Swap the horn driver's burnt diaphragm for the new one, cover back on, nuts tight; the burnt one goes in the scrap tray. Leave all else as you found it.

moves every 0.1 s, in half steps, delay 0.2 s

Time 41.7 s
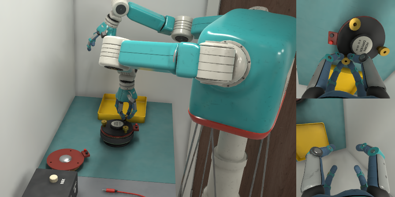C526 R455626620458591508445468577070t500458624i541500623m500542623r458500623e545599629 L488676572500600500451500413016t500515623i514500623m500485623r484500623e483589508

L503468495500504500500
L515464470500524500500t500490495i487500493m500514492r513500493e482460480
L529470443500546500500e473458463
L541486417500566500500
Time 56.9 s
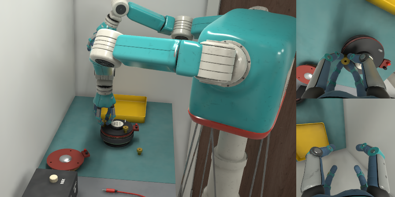C526 R455626620458591508445468577070t500458624i541500623m500542623r458500623e545599629 L468677560500600500534500594017t500515623i515500623m500485623r485500623e478583501

L500498498500380500500i488500494m500512494r512500494
L503498497500382500500i490500495m500510495r511500495
L503496497500382500500
L502498498498382500500i490500495m500511495r512500494
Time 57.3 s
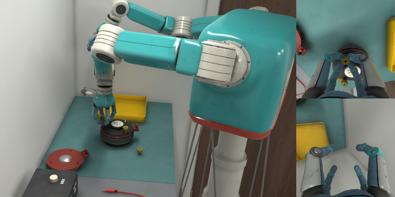C526 R455626620458591508445468577070t500458624i541500623m500542623r458500623e545599629 L468677560500600500458500591017t500515623i515500623m500485623r485500623e479580503

L502498498498384500500t500492495i488500494m500512494r514500493
L503496497500382500500t500491495i487500493m500514493r515500492
L503498497500382500500t500492496i489500494m500512494r514500493e510482519
L503498497498382500500t500491496i487500494m500513494r515500493
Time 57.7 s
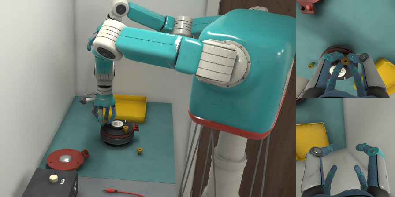C526 R455626620458591508445468577070t500458624i541500623m500542623r458500623e545599629 L468677560500600500401500513017t500515623i515500622m500485623r485500623e480578506

L503498497498382500500t500490496m500514493r516500492
L503498497500382500500
L503498497500392500500t500493497i490500495m500511495r512500494
L503498497498434500500t500498498i497500498m500504498r504500498
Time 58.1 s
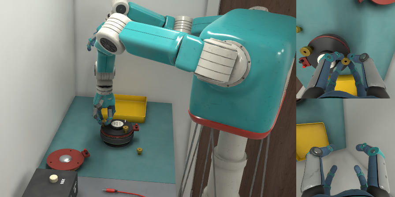C526 R455626621458591508445468577070t500458624i541500623m500542623r458500623e545599629 L468677560500600500429500430016t500515623i515500622m500485623r485500623e482574510

L502498498498486500500t500501500i501500500m500499500r499500500
L502496498500548500500t500503500i502500500m500498500r498500500
L503494497502596500500t500504500i503500500m500497500r497500500
L502494498500614500500t500504500i504500500m500496500r496500500
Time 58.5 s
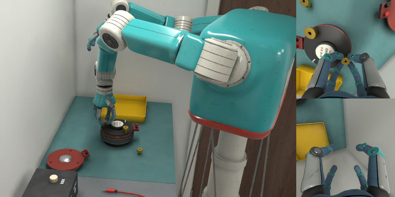C526 R455626620458591508445468577070t500458624i541500623m500542623r458500623e545599629 L468677560500600500455500411019t500516623i516500623m500484623r483500624e484572512

L502494500500616500500
L502494500502618500500
L502496498502618500500t500501500i502500500r498500500
L500496500500616500500t500501500
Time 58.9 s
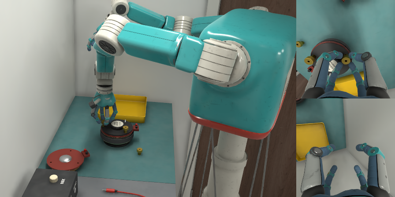C526 R455626620458591508445468577070t500458624i541500623m500542623r458500623e545599629 L468677560500600500403500475027t500520623i519500623m500480623r480500624e481575508

L502498500500618500500t500501500
L502496500502616500500i501500500
L500496498502618500500t500501500r500500499
L500498498502618500500
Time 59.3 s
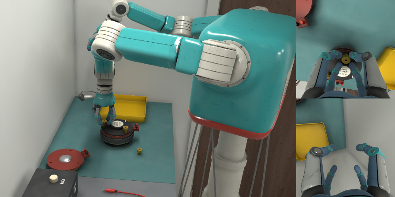C526 R455626620458591508445468577070t500458624i541500623m500542623r458500623e545599629 L468677560500600500420500560028t500521623i521500623m500479623r478500624e479578505

L502498500500618500500m500499500
L502496500500616502500
L502498498502616500500
L500498498502618500500e497508493
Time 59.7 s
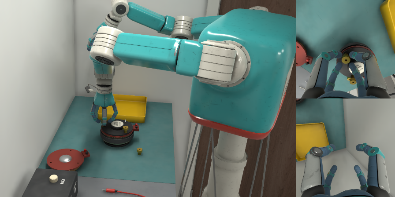C526 R455626620458591508445468577070t500458624i541500623m500542623r458500623e545599629 L468676560500600500486500599029t500522623i521500623m500479623r479500623e478581502

L502496500502618500500
L504496501500618500500
L502498498500618500500
L500498498502618500500
